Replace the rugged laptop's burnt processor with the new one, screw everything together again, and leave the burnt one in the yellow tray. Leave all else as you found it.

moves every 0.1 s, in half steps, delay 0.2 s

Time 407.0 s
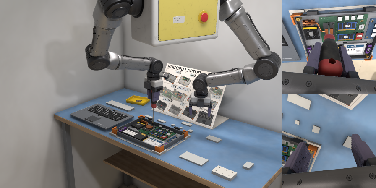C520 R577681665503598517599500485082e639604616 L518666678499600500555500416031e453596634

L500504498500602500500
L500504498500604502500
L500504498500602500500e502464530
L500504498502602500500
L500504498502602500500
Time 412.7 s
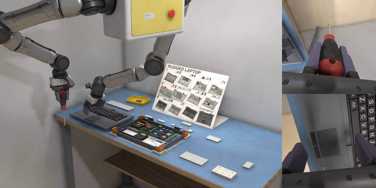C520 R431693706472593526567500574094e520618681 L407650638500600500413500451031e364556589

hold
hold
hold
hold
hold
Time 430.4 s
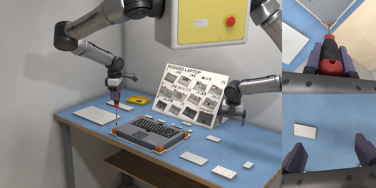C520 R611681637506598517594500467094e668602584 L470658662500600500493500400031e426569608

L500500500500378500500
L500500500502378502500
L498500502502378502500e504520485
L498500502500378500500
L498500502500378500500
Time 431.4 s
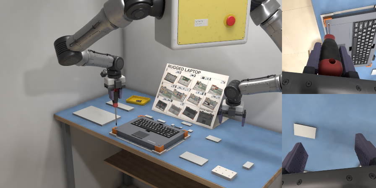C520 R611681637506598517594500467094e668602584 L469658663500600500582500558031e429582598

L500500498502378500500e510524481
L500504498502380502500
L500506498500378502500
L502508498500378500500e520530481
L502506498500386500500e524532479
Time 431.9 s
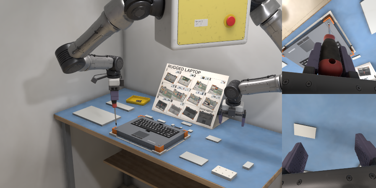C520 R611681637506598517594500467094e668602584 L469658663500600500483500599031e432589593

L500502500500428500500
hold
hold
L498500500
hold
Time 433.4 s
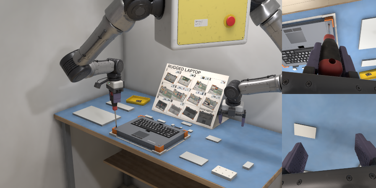C520 R611681637506598517594500467094e668602584 L469662662500600499462500592031e437596590

L502504500500624500500
L502504500500624500500
L500504500500622498500e482470520
L500504500500622498500
L502504498500624500500
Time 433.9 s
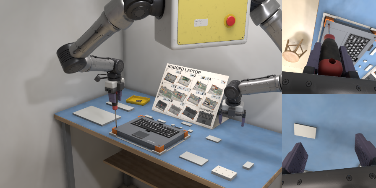C520 R611681637506598517594500467094e668602584 L469662663500600500567500575031e433588595

L504504498500624502500
L502504498500622500500e490472521
L500504498500622500500
L500504498500622500500
L502504498500622502500
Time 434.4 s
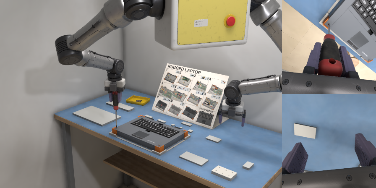C520 R611681637506598517594500467094e668602584 L469662663500600500596500472031e429581601

L500504500500622500500e497474523
L500504498500622500500
L500504498500622502500
L500504498500622502500
L498504500500624500500e499474524
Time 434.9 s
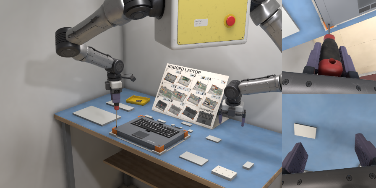C520 R611681637506598517594500467094e668602584 L469662663501600500517500401031e428574606

L498504498500622500500
L500504498502622502500
L500504498502622502500
L498504500500622502500
L498504500500622500500e505474526
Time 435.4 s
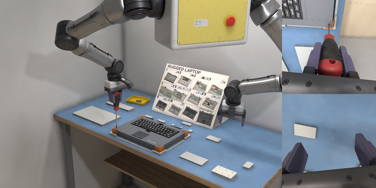C520 R611681637506598517594500467094e668602584 L469662662500600500418500442031e427568611

L498504500502622500500
L500504500502622500500
L500504500502614502500
L500504502500572502500
L500504502500528500500
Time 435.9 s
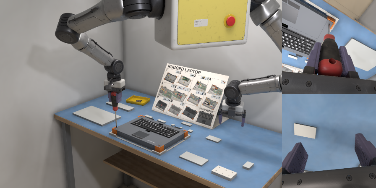C520 R611681637506598517594500467094e668602584 L469662662500600499412500548031e428562616

hold
hold
L500494498502492500500
L500486498502476500500
L500484500502438500500
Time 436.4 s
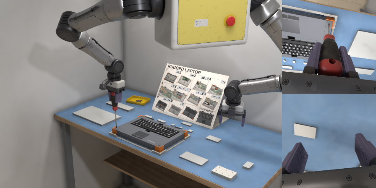C520 R611681637506598517594500467094e668602584 L469662662500600499425500566031e429560618

L500490500500400500500e492508485
L500496498500382500500
L502496500500378500500
L502496500500378500500
L502494502500378502500
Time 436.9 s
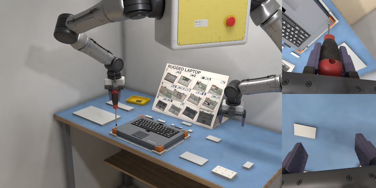C520 R611681637506598517594500467094e668603584 L469659662500600500400500496031e427562614

L502496502500378502500e500520484
L502500502502378500500
L500500502502380500500
L500500500500380500500e500520484
L500500502500378500500
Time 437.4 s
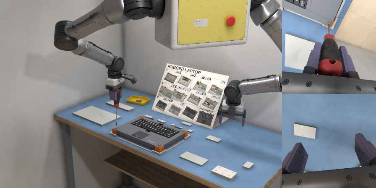C520 R611681637506598517594500467094e668602584 L470658662500600500461500408031e426568609

L500500502500376500500
L498500500500378500500
L498500500502378500500e504520483
L498500502502378500500
L498500502500380500500
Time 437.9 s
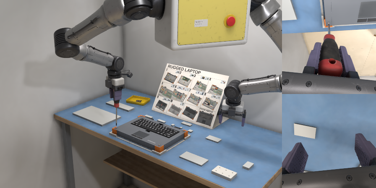C520 R611681637506598517594500467094e668603584 L470658663500600500566500425031e427574604

L500500500500378500500
L500500500500378500500
L498500500500378500500e506522485
L498500500500378500500
L498498500502378502500
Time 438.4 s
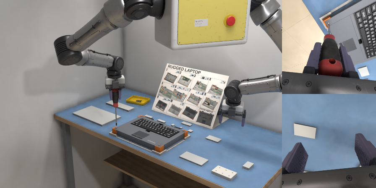C520 R611681637506598517594500467094e668602584 L469658663500600500596500528031e429581599

L500500498500380502500
L500500498500380500500e512524482
L500500498502378500500
L500504498502378500500
L502506498500378500500e520530481
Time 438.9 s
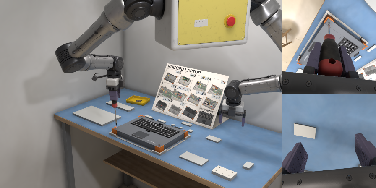C520 R611681637506598517594500467094e668603584 L469658663500600500517500599031e431588594

L500506498500378500500
L500506500500386502500
L502506498500428500500
hold
hold
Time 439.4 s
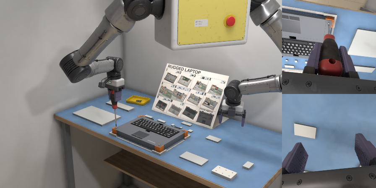C520 R611681637506598517594500467094e668602584 L469660662500600500422500563031e437596589

L498498500500500502500
hold
L500500500500500500500
hold
L500508500e511510495
L502514500500502500500e517518492
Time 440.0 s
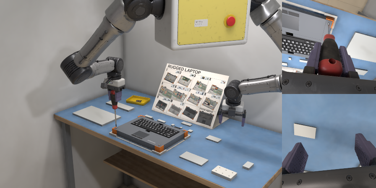C520 R611681637506598517594500467094e668602584 L469660662500600500419500559031e438597588

L502514500500510500500e517516492
L500506500500524500500e506506497
L500504500500562500500
L500504502500600500500
L500504502500618500500
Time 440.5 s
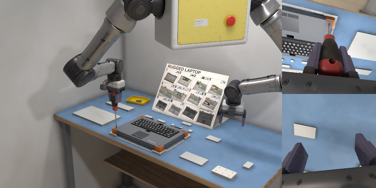C520 R611681637506598517594500467094e668602584 L469662662500600500424500566031e441600587

L500504500500622500500e472466521
L502504500500624500500
L500504500500624500500
L502504500500622500500
L502504500500624500500e484470520
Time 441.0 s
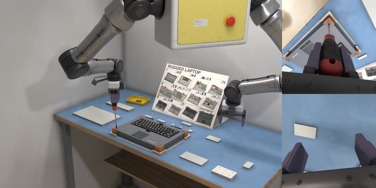C520 R611681637506598517594500467094e668602584 L469662663500600500517500599031e435592592

L502504500500622500500
L500504500500622500500
L502504498500622500500
L502504498500624500500e488472522
L502504498500624500500
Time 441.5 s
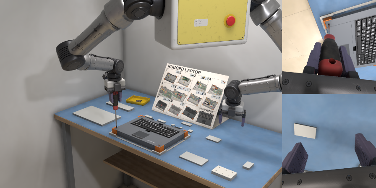C520 R611681637506598517594500467094e668602584 L469662663500600500596500528031e431585597

L500504498500622500500
L502504498500622500500
L502504498500622502500e495474523
L500504498500622502500
L500504498500622500500
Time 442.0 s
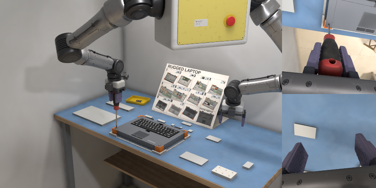C520 R611681637506598517594500467094e668602584 L469662663501600500566500425031e429579602

L500504498500624500500
L500504498500622502500
L500504498500622502500e499474522
L498504498500622500500
L498504500500624500500
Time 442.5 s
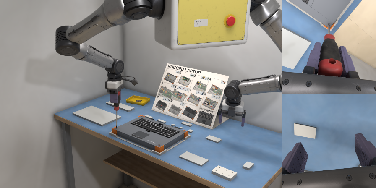C520 R611681637506598517594500467094e668602584 L470662662500600500462500408031e428572607

L500504500502624500500
L500504498502622502500e503474522
L500504500502622500500
L498504500500622500500e505472526
L500504500500614500500e508472529
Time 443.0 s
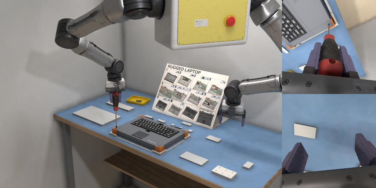C520 R611681637506598517594500467094e668602584 L469662662500600500400500495031e428566613

L500504500502574500500
hold
hold
hold
L500494500502492500500
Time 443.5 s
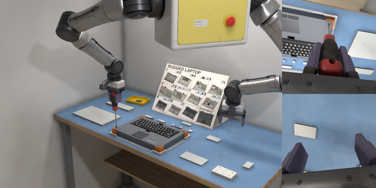C520 R611681637506598517594500467094e668603584 L469662662500600499425500566031e429560618

L500486498502478500500
L500484500500438500500
L500490500500400500500
L502496498500382500500
L502496498500378500500e496516482
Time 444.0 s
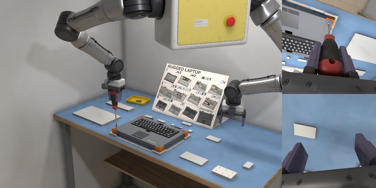C520 R611681637506598517594500467094e668603584 L469660662500600500412500548031e427560616

L502494500500378500500
L500494502500378502500
L502498500500378500500
L502500502502380500500
L500500502500378500500e500520484
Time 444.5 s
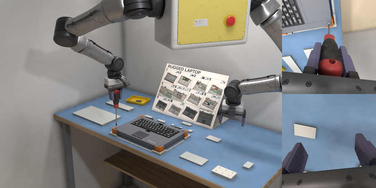C520 R611681637506598517594500467094e668602584 L469658662500600500418500443031e426565611

L500500502500378500500
L500500502500378502500
L500500500500378502500
L500500502502378500500e504522483
L498500502502378500500
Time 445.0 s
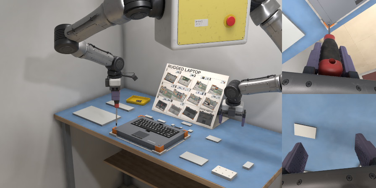C520 R611681637506598517594500467094e668602584 L470658662500600500516500401031e426572606

L498500502500378500500
L498500500500378500500
L500500500500378500500e506522483
L498500500502378500500
L498500500502380500500
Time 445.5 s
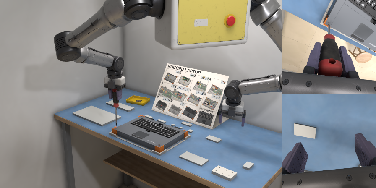C520 R611681637506598517594500467094e668602584 L469658663500600500596500472031e428578601

L498500498500380500500e508524483
L500500500500378500500
L500500500500378500500
L500500498500378500500e512524480
L500500498500378502500
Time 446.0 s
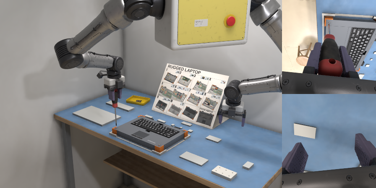C520 R611681637506598517594500467094e668602584 L469658663500600500567500574031e430585596

L500502500500378502500
L502506498502378500500
L500508496502378500500e520530479
L500506498500388502500e526532481
L500504500500430502500
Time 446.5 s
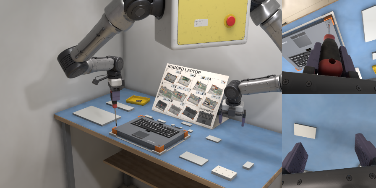C520 R611681637506598517594500467094e668602584 L469659662500600500461500592031e435593591

L502502500500474500500
hold
L500498500500500500500
hold
L500502500
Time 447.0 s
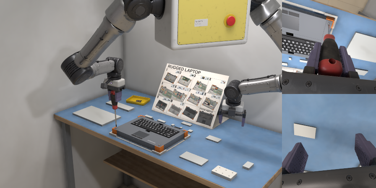C520 R611681637506598517594500467094e668602584 L469660662500600500419500559031e439597588

L500508500e508508497
L500514500e513516494
L502512500500510500500e515516492
L498506500500526500500
L500504500500562500500
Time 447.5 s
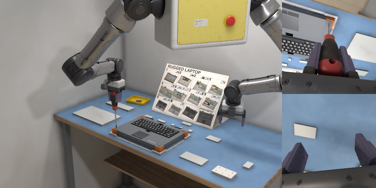C520 R611681637506598517594500467094e668602584 L469662662500600500419500559031e440599588

L500504502500600500500
L500504502500620500500
L500504502500622500500e474468521
L502504500500622500500
L502504500500622500500
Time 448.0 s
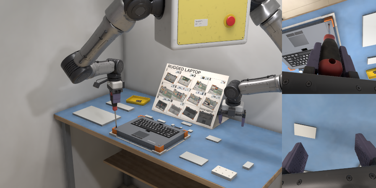C520 R611681637506598517594500467094e668602584 L469662662500600500472500596031e438596590

L502504500500622500500
L502504500500624498500e483468522
L500504500500624498500
L502504498500622500500
L504504498500622500500
